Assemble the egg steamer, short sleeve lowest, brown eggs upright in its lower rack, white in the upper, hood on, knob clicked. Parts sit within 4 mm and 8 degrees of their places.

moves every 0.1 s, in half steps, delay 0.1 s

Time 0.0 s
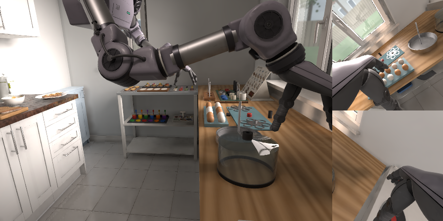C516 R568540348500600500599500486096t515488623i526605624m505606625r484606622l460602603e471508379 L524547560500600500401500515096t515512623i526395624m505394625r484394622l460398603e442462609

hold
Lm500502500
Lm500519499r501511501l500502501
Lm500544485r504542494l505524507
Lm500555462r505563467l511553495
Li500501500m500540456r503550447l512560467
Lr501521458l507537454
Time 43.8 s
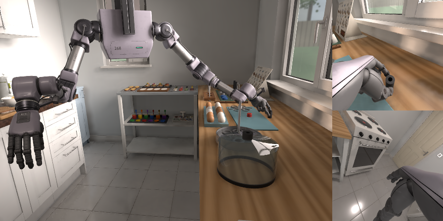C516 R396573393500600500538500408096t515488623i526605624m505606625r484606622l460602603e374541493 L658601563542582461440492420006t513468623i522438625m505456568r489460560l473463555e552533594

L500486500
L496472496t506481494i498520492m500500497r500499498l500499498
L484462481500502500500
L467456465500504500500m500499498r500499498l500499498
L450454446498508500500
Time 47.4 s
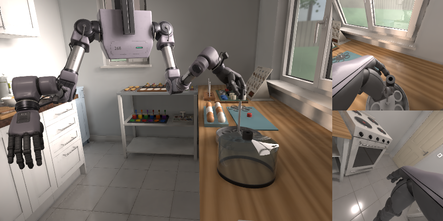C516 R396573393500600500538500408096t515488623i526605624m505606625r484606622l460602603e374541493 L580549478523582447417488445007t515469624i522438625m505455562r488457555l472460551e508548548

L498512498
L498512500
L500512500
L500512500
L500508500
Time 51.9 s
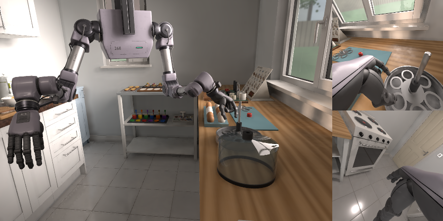C516 R396573393500600500538500408096t515488623i526605624m505606625r484606622l460602603e374541493 L574581501513592463414492450032t515486624i523421625m505457574r489460566l473462560e504556573

L507500609525510508500
L511502607525510508500
L515502608525508508500
L517502606525508508500
L517502604526508506500
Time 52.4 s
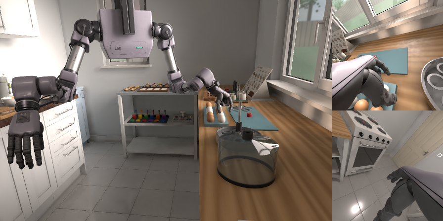C516 R396573393500600500538500408096t515488623i526605624m505606625r484606622l460602603e374541493 L577581530504599483410496456032t515486624i523421625m505457574r489460566l473462560e516552599

L517504606526508506500
L515506606526508506500
L515506608526508506500
L512510599526508506500
L506512589526508506500
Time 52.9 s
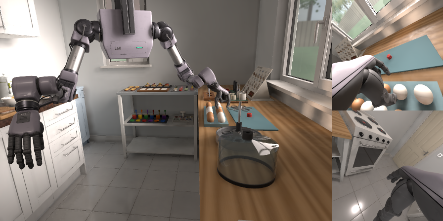C516 R396573393500600500538500408096t515488623i526605624m505606625r484606622l460602603e374541493 L580583558499600506407501463032t515486624i523421625m505457574r489460566l473462560e533534625

L503514562520506506500
L499514534514504503500
L499510512
L500504502504500500500
L502500500
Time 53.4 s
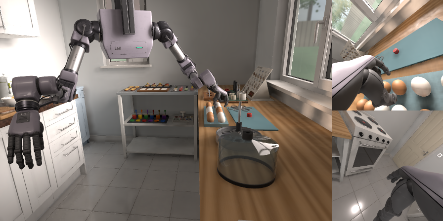C516 R396573393500600500538500408096t515488623i526605624m505606625r484606622l460602603e374541493 L580586568497599517406503466032t515486624i523421625m505457574r489460566l473462560e535529630

hold
L500502500
L500510500
L500520500
L498532500
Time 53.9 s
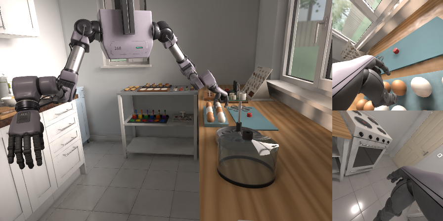C516 R396573393500600500538500408096t515488623i526605624m505606625r484606622l460602603e374541493 L581588568497598517406503466032t515486624i523421625m505457574r489460566l473462560e533531629

L500540500t500498500i500502500
L500536498t500494500i499505500
L500526498t500491500i499508500
Lt500491500i499510500
L500504500t501498500i500502500l500500499
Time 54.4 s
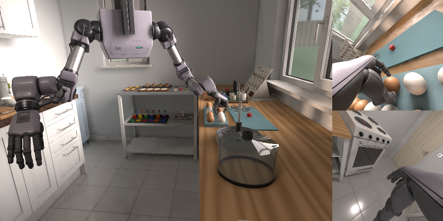C516 R396573393500600500538500408096t515488623i526605624m505606625r484606622l460602603e374541493 L581595567497598517406503466023t514480624i523428626m505457574r489460566l473462560e527537626

Lt502493499i500505499m500500498r500500498l500500498
Lt502487497i499510497m500500497r500500497l500500497
L500498502m500500497
L502484502t501485497i499513497m500500497r500500497l500500498
L502470500m500500497r500500497l500500498
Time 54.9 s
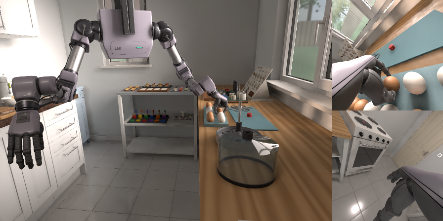C516 R396573393500600500538500408096t515488623i526605624m505606625r484606622l460602603e374541493 L580594567497598517406503466022t514479624i523428625m505457570r489460563l473462557e528536627

L507460493500506500500t502486498m500500497l500500498
L513456483500512502500m500500497r500500497l500500498
L530458458500518502500
L544460433500524500500m500500497r500499497l500499498
L547468416500526500500
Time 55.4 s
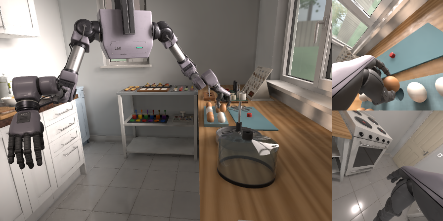C516 R396573393500600500538500408096t515488623i526605624m505606625r484606622l460602603e374541493 L587584559498598518402502478021t514479624i523428625m505457566r488459558l473462554e537532624

L544472407498526500500
L543474401498526500500m500499498r500499499l500499498
L541476399500524500500
L535478399500522500500
L531480398500520500500
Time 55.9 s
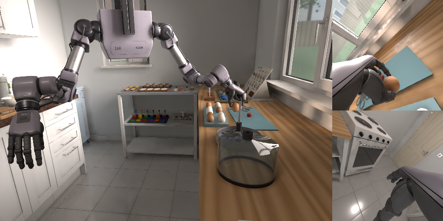C516 R396573393500600500538500408096t515488623i526605624m505606625r484606622l460602603e374541493 L597577534501598517400501500022t514479624i523428625m505456563r488458556l472460551e537543599

L527482396500518498500
L523482394500518498500
L519482393500518498500
L515482395500516500500
L511484395498516500500
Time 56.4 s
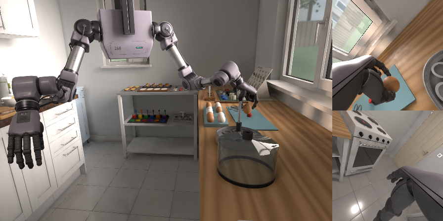C516 R396573393500600500538500408096t515488623i526605624m505606625r484606622l460602603e374541493 L603572506504598518401501516022t514479624i523428625m505456563r488458556l472460551e534546568

L507486392500516498500
L501488394500514498500
L495486391500514498500
L487488395500512498500
L479490394502512498500
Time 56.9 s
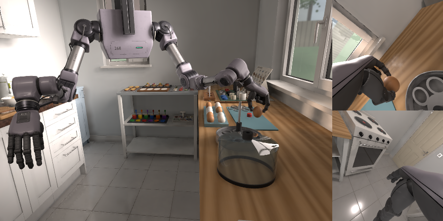C516 R396573393500600500538500408096t515488623i526605624m505606625r484606622l460602603e374541493 L602568475508598518405502530022t514479624i523428625m505456563r488458556l472460551e529538541

L466494401502510498500
L453498410502508498500
L443506433502506498500
L438512455502504498500
L433524482502500498500
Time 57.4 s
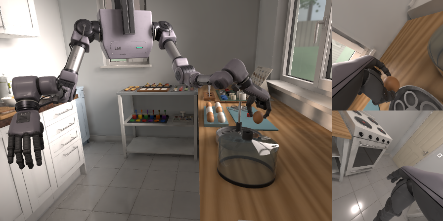C516 R396573393500600500538500408096t515488623i526605624m505606625r484606622l460602603e374541493 L591569458510597520407502535022t514479624i523428625m505456563r488458556l472460551e520530526

L431534504502498498500
L436548521504498498500t504486497i499514497m500499500r500499499l500499500
L450556526
L470550520
L487538511
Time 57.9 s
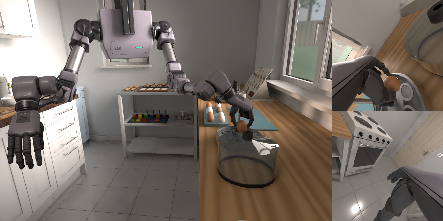C516 R396573393500600500538500408096t515488623i526605624m505606625r484606622l460602603e374541493 L576581461511597522406503534022t515479624i523428625m505455563r488457556l472460551e509538531

L496520504
hold
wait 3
L502500498
Lt501486497
hold
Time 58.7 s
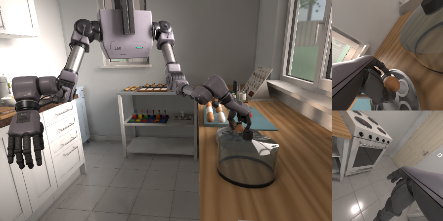C516 R396573393500600500538500408096t515488623i526605624m505606625r484606622l460602603e374541493 L576583462511597522406503534022t515479624i523428625m505455563r488457556l472460551e509539531

hold
L500514500
L500528500
L498536502
L498534502502502498500
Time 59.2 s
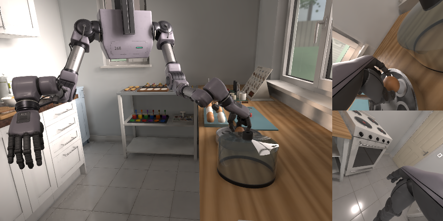C516 R396573393500600500538500408096t515488623i526605624m505606625r484606622l460602603e374541493 L576588462511597522406502534022t514479624i523428625m505455563r488457556l472460551e509539531

L500528502
L500520500500500500500t502490498i499510498
L500512500t501497499i500504499
Lt500501500i500499500
L500502500
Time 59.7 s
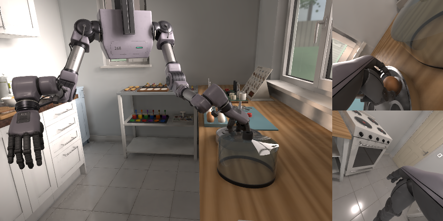C516 R396573393500600500538500408096t515488623i526605624m505606625r484606622l460602603e374541493 L576593462511597523406503535024t514480624i523427625m505455563r488457556l472460551e509538531

Li500499500
Lt500501500
Lt500503500i500497500
Lt501507500i501494500m500501503r500501503l500501502
Lt501506500m500502507r500503506l500501504
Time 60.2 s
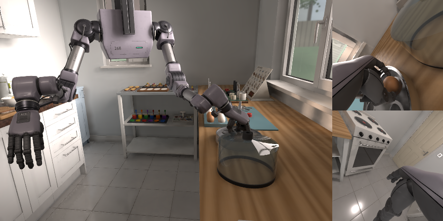C516 R396573393500600500538500408096t515488623i526605624m505606625r484606622l460602603e374541493 L576593462511597523406503535029t514483624i523423626m505455564r488457556l472460551e509538531

Li500497500m500502507r500503507l500501504
Lt500501500m500501507r500501506l500501505
Lr500500504
Lm500499503r500500503l500501503
Ll500501502
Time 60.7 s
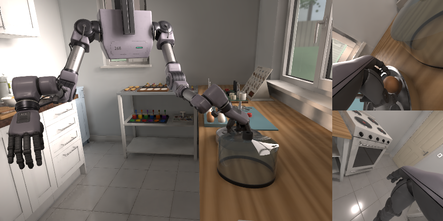C516 R396573393500600500538500408096t515488623i526605624m505606625r484606622l460602603e374541493 L576593462511597523406503535034t515487624i523420626m505456574r489460566l473462559e509538531

hold
L500498500
L500484500
L500466500500502500500
L496440498500508500500
L490420497500514500500
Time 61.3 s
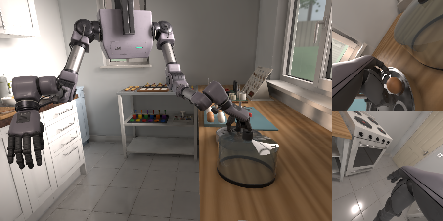C516 R396573393500600500538500408096t515488623i526605624m505606625r484606622l460602603e374541493 L576586462512597522407503537034t515487624i523420626m505456574r489460566l473462559e509539532

L480408500500524500500
L469404505500530502500
L464412523500534502500
L463422539498534502500
L463442561498534502500
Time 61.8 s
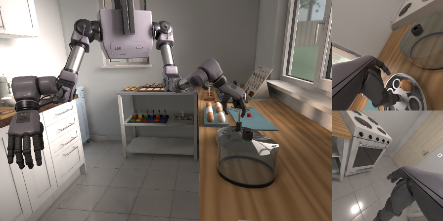C516 R396573393500600500538500408096t515488623i526605624m505606625r484606622l460602603e374541493 L568563466517597517420503560034t515487624i523420626m505456574r489460566l473462559e503544538

L465462577500532502500
L472482594500530502500
L477498604500528502500
L483512609500526502500
L489522609500522504500
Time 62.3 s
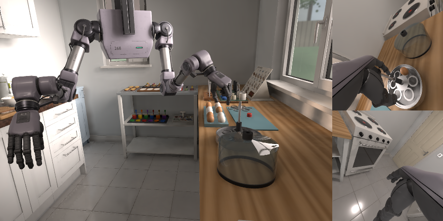C516 R396573393500600500538500408096t515488623i526605624m505606625r484606622l460602603e374541493 L561558489520597511439504579034t515487624i523420626m505456574r489460566l473462559e500554561

L493530606500518504500
L497534604500516502500
L497540602500516502500
L499544600500516504500
L500550598500516504500
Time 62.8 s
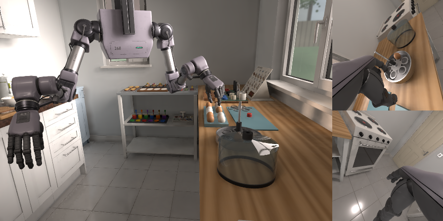C516 R396573393500600500538500408096t515488623i526605624m505606625r484606622l460602603e374541493 L560568516519598507452503588034t515487624i523420626m505456574r489460566l473462559e513551604

L502556595500514504500
L501562584498514504500
L500564572498514504500
L500556550500512504500
L502542524500510502500
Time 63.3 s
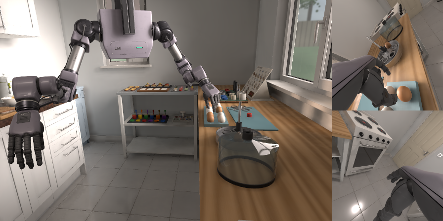C516 R396573393500600500538500408096t515488623i526605624m505606625r484606622l460602603e374541493 L560583537517598504464502593034t515487624i523420626m505456574r489460566l473462559e530526637

L501522506
L500508502
hold
hold
L500508500
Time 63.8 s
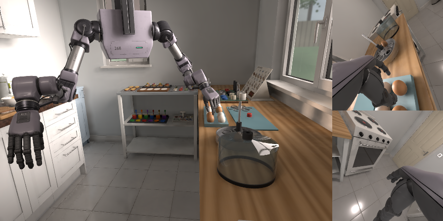C516 R396573393500600500538500408096t515488623i526605624m505606625r484606622l460602603e374541493 L560586538517598504466502594034t515487624i523420626m505456574r489460566l473462559e530525638

L500520500
L498534502
L498540502t501498500i500502500
L500534502t500495500i499505500
L500524500t500492500i499508500
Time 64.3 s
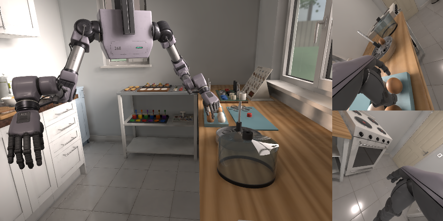C516 R396573393500600500538500408096t515488623i526605624m505606625r484606622l460602603e374541493 L560594538517598504466502594031t515485624i523422626m505456574r489460566l473462559e522532636

L500512500t500490500i499510500
L500504500t501497500i500503500
Lt501493499i499506499m500500498r500500498l500500498
Lt501488498i499512497m500500497r500500497
L500498500t501487498m500500497l500500497
